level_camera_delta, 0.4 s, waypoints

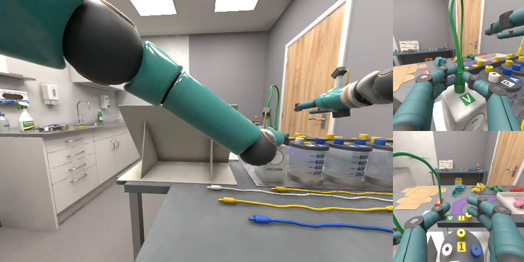R 379 -13 468, 7 17 98, 100 -5 -6, 31, tips 0 -24 145, 12 23 147, -12 24 146. L 254 70 461, 56 -1 83, 83 7 -56, 6, tips 0 14 144, 12 -9 146, -12 -10 146. Base. Camera 240, 0 14 99, 100 0 0

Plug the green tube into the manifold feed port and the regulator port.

R501497502500500500499t500500500i500500500m500500500 L499504501497500502494t500467480i500526485m500525486 B500500500
